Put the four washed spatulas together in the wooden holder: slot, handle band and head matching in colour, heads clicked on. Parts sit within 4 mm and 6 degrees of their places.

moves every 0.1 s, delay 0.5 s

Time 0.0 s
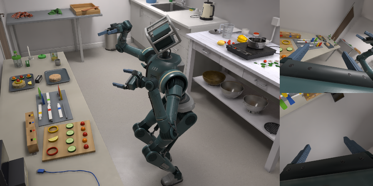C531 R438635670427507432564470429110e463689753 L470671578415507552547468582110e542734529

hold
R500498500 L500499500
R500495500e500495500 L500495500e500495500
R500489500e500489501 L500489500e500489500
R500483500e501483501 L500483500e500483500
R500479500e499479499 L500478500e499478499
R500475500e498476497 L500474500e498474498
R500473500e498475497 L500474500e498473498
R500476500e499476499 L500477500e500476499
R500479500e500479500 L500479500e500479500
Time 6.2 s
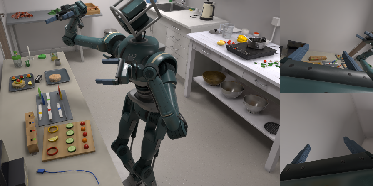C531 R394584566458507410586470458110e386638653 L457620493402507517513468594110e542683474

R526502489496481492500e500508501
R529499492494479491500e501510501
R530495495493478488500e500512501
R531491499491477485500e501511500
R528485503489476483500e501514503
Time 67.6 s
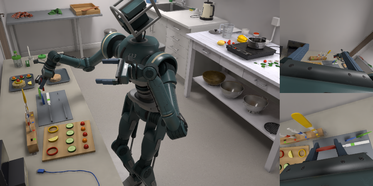C531 R341696593450584479462500592049e406689657 L457620493402507516513468594110e542683474

R497496445
R498500445
R498503446
R498505452
R498506460
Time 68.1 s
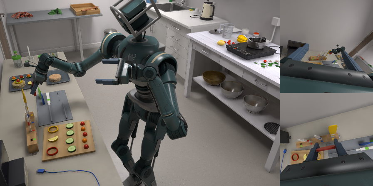C531 R340689564450584479462501592049e396686631 L457620493402507516513468594110e542683474

R499505472
R499504484
R500502493
hold
hold
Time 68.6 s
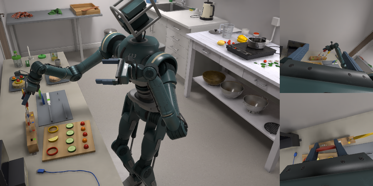C531 R338691538450584479462501592049e396682609 L457620493402507516513468594110e542683474

R500500500
R500501500
R500504500
R500507499
R500509499501499500500
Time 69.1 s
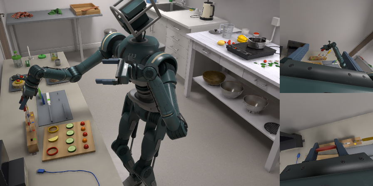C531 R338692534450584478461501592052e396681605 L457620493402507517513468594110e542683474

R500509500
R500509500
R500509500
R501509500
R501509500
R500506500
